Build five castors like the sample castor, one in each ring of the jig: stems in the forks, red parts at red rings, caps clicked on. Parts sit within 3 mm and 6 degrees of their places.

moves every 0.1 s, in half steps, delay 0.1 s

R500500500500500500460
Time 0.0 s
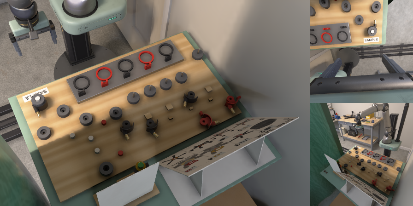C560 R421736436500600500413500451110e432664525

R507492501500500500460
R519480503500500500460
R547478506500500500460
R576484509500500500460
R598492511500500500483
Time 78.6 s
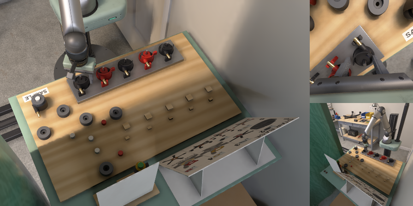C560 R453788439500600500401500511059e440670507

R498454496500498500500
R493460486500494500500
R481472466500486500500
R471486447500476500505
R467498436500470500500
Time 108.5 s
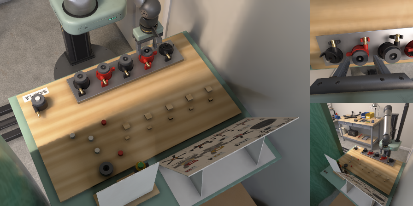C560 R515778472501600499412500452064e456668518

R475496403493500496500
R474498400491500495500
R473498399491500495500
R471498400491500495500
R473500399491500495500
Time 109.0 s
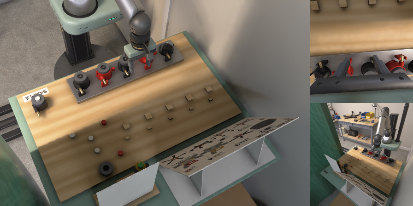C560 R507776443505600492412500452064e454672506

R474500400488500495500e486524454
R473500402488500495500
R471500400490500494500
R473500399490500494500
R474500400487500494500
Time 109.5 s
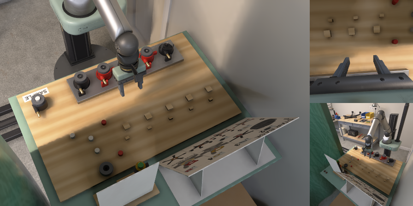C560 R500776416510598483412500452064e450680493

R474500400487500494500
R474502400490500494500
R473502399490502494500
R473500399488502495500
R471498400488500495500
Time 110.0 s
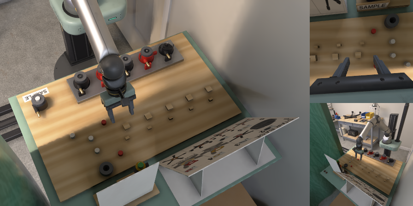C560 R493777388515595473412500452064e448692479

R473500402490500494500
R474502400491500495500
R474506400491500495500
R476514404491500495500
R481528424493500496500
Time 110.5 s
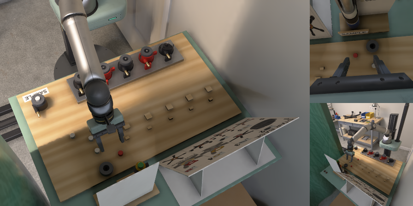C560 R486777363519592466412500452064e447708467

R488544446494500498500
R493540471494500498500
R497530487
R498514496
hold
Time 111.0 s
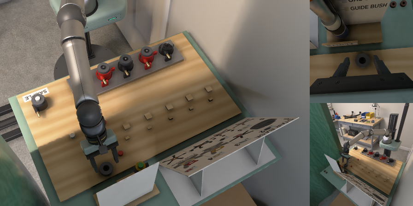C560 R483787350521590462412500452064e448726459

hold
hold
R499518502
R497532503
R499534502
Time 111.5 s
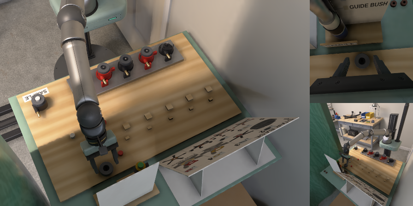C560 R483789350521590462412500452064e447726459

R502526501
R500516500
R500508500
hold
hold
